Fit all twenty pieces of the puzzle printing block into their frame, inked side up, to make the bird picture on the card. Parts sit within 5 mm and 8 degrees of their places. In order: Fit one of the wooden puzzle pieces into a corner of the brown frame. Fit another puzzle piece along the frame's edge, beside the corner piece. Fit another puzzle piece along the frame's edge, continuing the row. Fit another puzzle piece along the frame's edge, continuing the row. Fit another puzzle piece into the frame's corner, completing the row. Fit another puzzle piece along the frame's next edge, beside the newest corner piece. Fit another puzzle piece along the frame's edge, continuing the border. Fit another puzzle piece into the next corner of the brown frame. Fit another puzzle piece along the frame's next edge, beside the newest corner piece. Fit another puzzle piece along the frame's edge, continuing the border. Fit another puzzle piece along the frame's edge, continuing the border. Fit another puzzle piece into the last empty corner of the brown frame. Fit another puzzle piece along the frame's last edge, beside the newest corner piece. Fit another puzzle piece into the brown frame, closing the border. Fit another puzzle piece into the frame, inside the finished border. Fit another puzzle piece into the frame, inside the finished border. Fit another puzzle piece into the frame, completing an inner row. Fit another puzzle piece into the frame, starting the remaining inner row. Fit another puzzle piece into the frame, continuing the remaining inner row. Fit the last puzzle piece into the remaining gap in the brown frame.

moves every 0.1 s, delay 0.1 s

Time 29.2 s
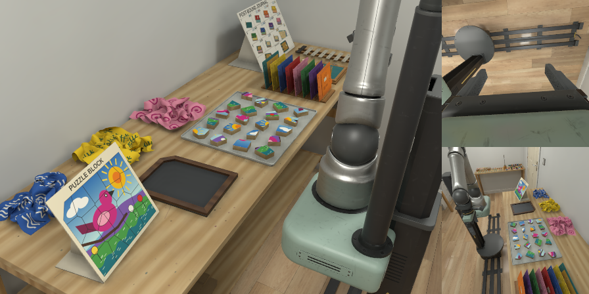C532 R623651588500600500549500587110e592548516

hold
B500496500
B500487500
B500474500
B500461499
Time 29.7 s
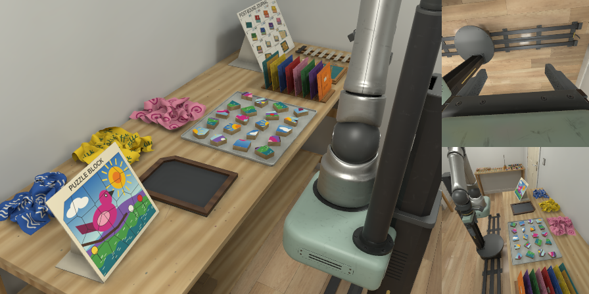C532 R626651593500600500549500587110e595548521

B500450499
B500443499
B500440500
B500439500
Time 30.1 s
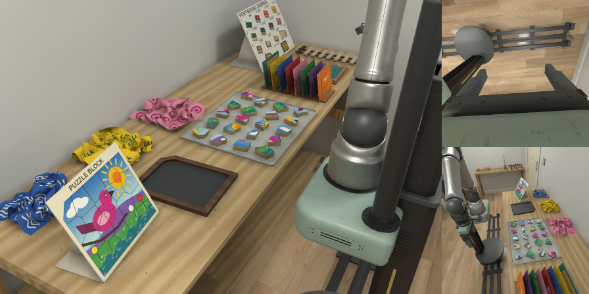C532 R638651614500600500549500587110e607548542

B500441499
B500446499
B500454499
B500464500
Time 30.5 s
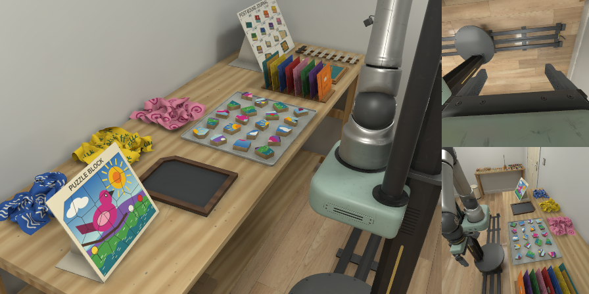C532 R650651636500600500549500587110e619548563

B500476500
B500488500
hold
hold
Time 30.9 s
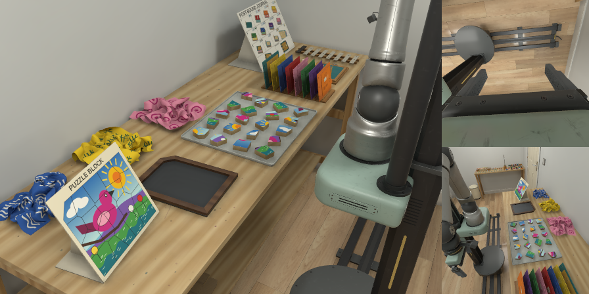C532 R654651641500600500549500587110e622548569

hold
hold
hold
R495501499500499500460
R488502496500499500460
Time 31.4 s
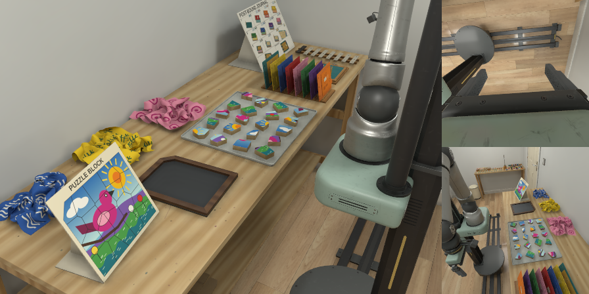C532 R653651641500600500549500587110e622548568

R472505492500497500460
R457508488500495500476
R447510484500494500500
R442511482500493500500
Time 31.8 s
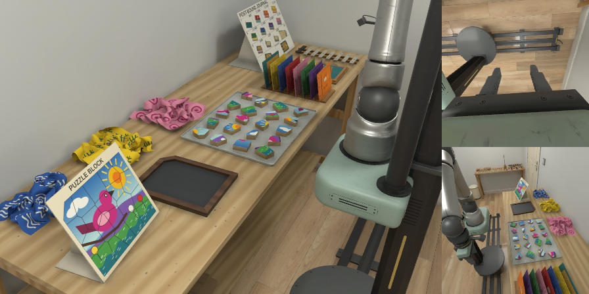C532 R639654637500600500544500590053e617546563

R441512482500492500500
R441512483500492500500
R441511483500493501500
R440511482499493501500
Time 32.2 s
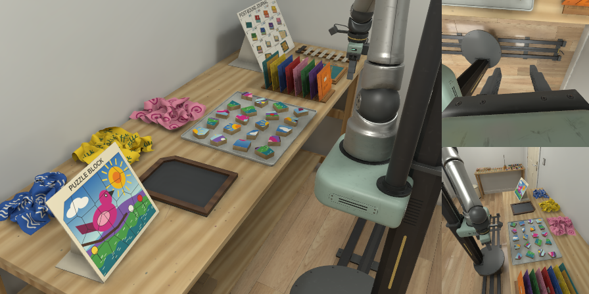C532 R613659629500600500533499594053e611544557

R440511482499493500500
R440512483500493500500
R441512482500493501500
R441511482500493501500
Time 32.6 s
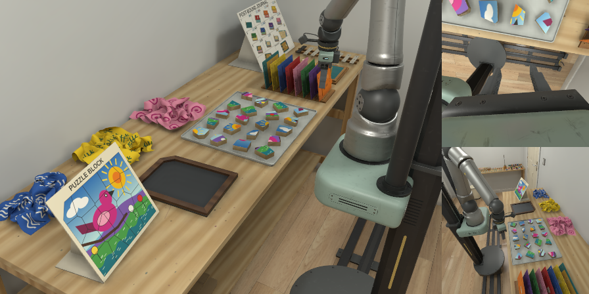C532 R586665620501600500523500597053e606544558

R440512482500493500500
R440512483500492500500
R441511483500492501500
R442511483500493501500
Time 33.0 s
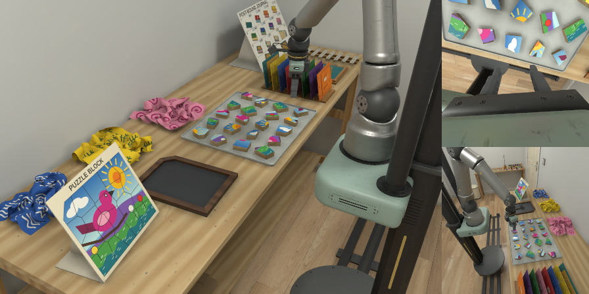C532 R560670612501600500511500599053e597547563

R445511484500494501500
R451510486500494500500
R467506490500496500500
R483503495500498501500
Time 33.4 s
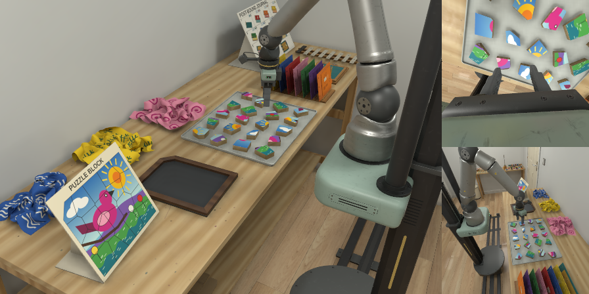C532 R537674605501600500502500600053e587551568

R494501498
hold
hold
hold
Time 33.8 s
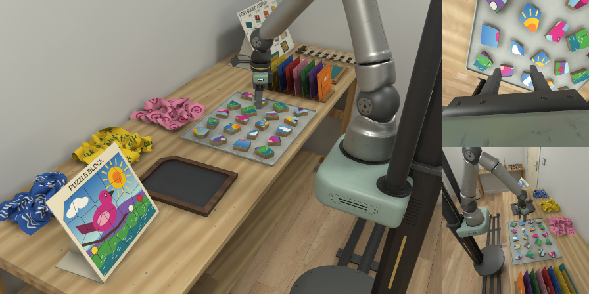C532 R534675604500600500501500600053e586551569

R500502502
R499507504
R498517505
R498526504500499500500
R498532502e486515521
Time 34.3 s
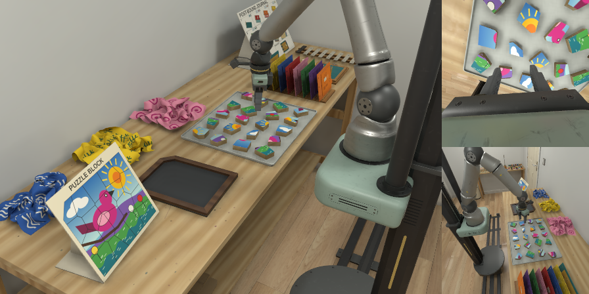C532 R534680606500600500501500600053e583554573

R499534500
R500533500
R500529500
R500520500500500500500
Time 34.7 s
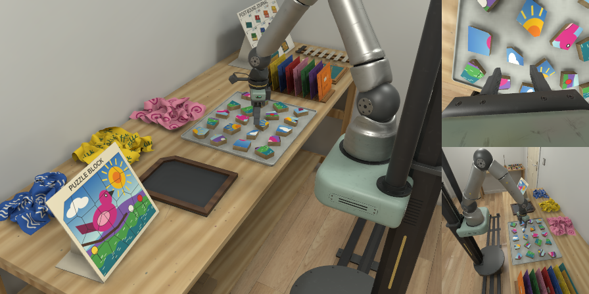C532 R533695606500600500500500600053e576561581

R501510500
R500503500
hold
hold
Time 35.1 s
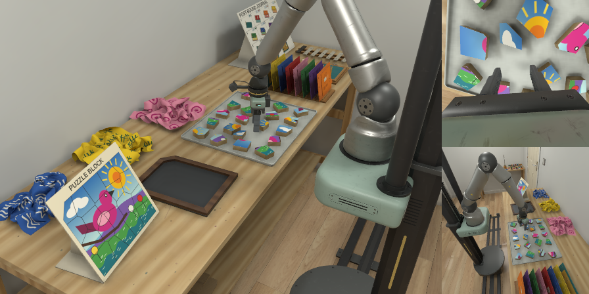C532 R533699606500600500501500600053e574563582

hold
hold
R499500500500497500494
R496500499500492500500
R490500498500483500500
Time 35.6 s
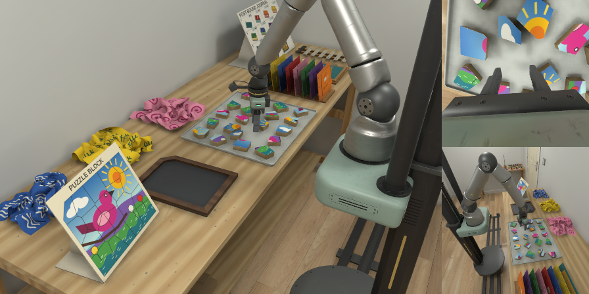C532 R533699606500600500497500600047e574563583

R485500498500473500500
R482500498500467500500
R481500497500464500500
R479500497500462500500
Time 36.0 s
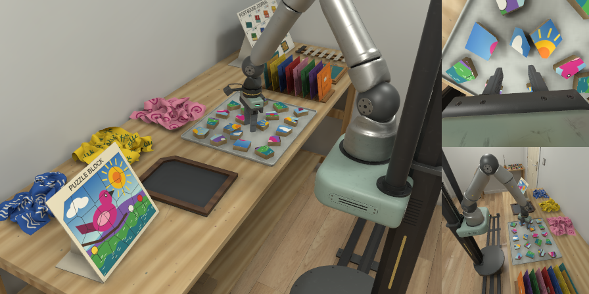C532 R526699605500600500456500590047e573566586

R479500497500462500500
R481501497500465500500
R483500497500470500500
R489500498500480500500
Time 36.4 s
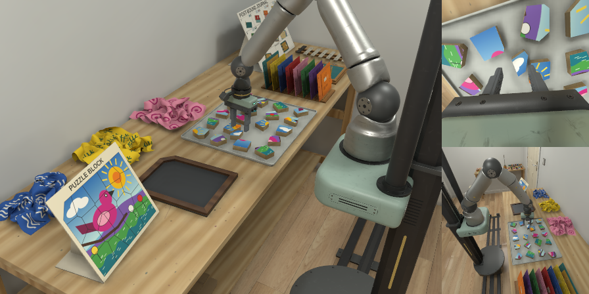C532 R517699603500600500415500553047e572570591

R495500499500489500500
R498500500
R499500500
hold
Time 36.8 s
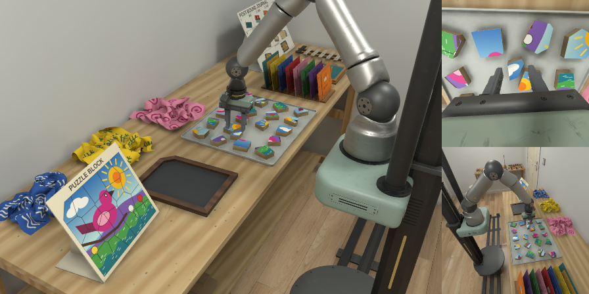C532 R515699603501600500408501539047e572571592

hold
hold
R499505500
R499511500
R499513500500501501500
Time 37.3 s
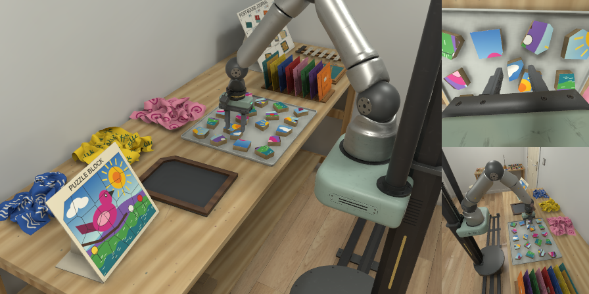C532 R515701603501600500408501539047e570572592

R500513500
R501511500
R500507500
hold
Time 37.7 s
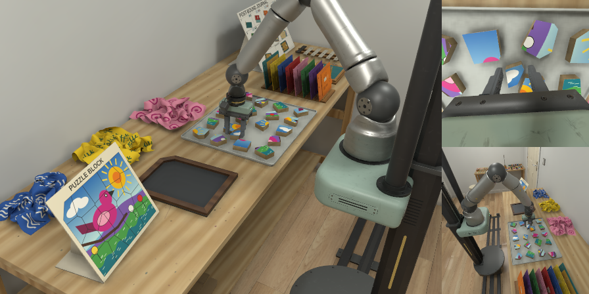C532 R515706603500600500408500540047e568575593

hold
hold
R500500500500500500483
hold
hold
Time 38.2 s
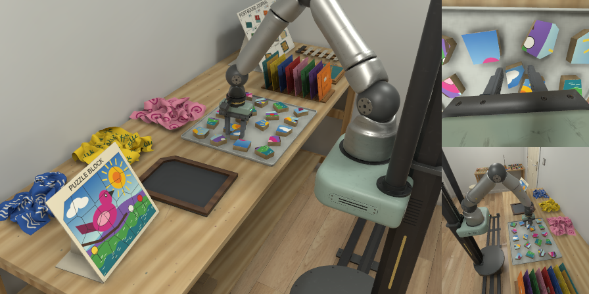C532 R515706603500600500408500540034e568575593

hold
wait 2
R500496500
R500491500
R498484498
